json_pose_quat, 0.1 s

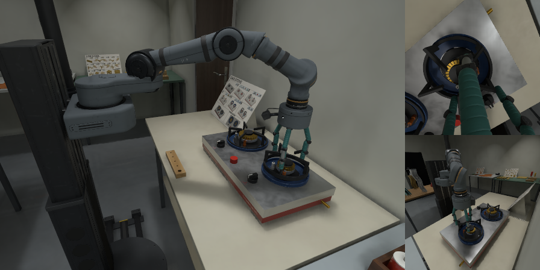R 636 -274 157, 1 0 -100, 9 -100 0, 96. Base. Camera 110 -789 588, 33 83 -45, 93 -37 1
{"arm": {"position": [0.636, -0.274, 0.157], "rotation": [0.001, 0.999, 0.047, 0.004], "gripper": 0.096}, "base": [0.000, 0.000, 0.000]}

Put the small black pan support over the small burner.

{"arm": {"position": [0.637, -0.273, 0.155], "rotation": [-0.003, 0.999, 0.047, 0.007], "gripper": 0.087}}
